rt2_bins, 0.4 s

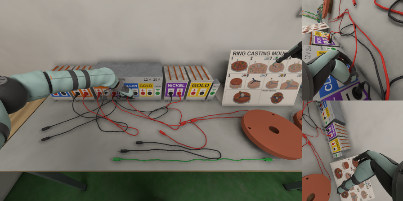R 468 -410 344, 11 -27 -96, 93 36 0, 61, tips 13 -11 103, 13 89 104, 5 37 63. L 654 133 46, 41 19 -89, 0 98 21, 0, tips 16 -34 88, 16 -45 89, 5 -38 53. Base. Head 0 34. Camera 180 -1 509, 70 0 -71, 0 -100 0

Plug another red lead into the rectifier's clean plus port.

0 128 128 128 128 128 128 64 128 128 128 128 128 128 128 128 128 131 128 127 128 128 128 255 129 125 124 129 131 124 128 128 128 128 128 128 128 128
